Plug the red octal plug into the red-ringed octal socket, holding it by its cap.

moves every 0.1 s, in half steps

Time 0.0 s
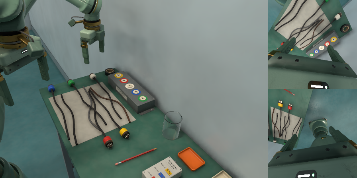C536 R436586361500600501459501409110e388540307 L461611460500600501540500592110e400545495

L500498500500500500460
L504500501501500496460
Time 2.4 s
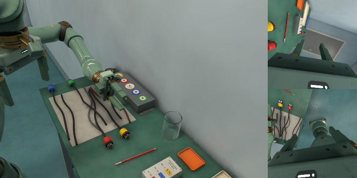C536 R436586361500600501459501409110e388540307 L495627398559518421512402486052e420598498

L460524427538554464500
L459526435540554465500
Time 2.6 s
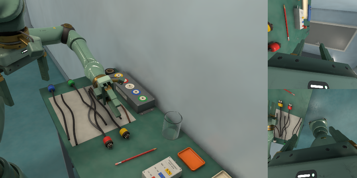C536 R436586361500600501459501409110e388540307 L490630390546523414495404472052e423600495

L460528444541550466500
L463530455543548466500
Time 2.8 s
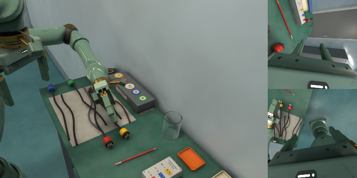C536 R436586361500600501459501409110e388540307 L486633384533531411477411460052e427599492

L467530465545546467500
L473532474548544466500
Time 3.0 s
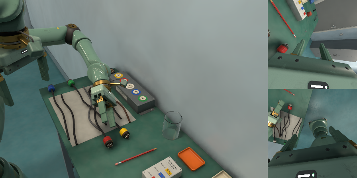C536 R436586361500600501459501409110e388540307 L484635382525540412464419453052e431598489

L481534483548540464500
L488536492551538463500
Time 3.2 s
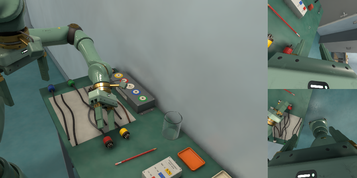C536 R436586361500600501459501409110e388540307 L482639380518552417447434447052e434597486

L494534500551536463500
L501534504551532463500
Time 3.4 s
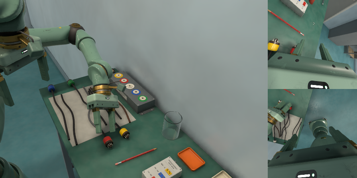C536 R436586361500600501459501409110e388540307 L481644380515568428429457444052e438595482

L507534509549528462500
L513530513544524464500
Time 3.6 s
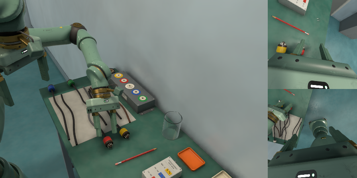C536 R436586361500600501459501409110e388540307 L482647381518577439419477446052e440593479

L513522513538520469500
L511516510529514476500
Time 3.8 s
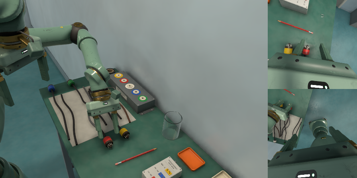C536 R436586361500600501459501409110e388540307 L483649382522581446415489449052e442592476

L506510506520510486500
L502506505511504493500
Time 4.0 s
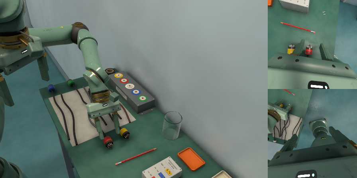C536 R436586361500600501459501409110e388540307 L484651383525584452412499452052e443591475

hold
hold
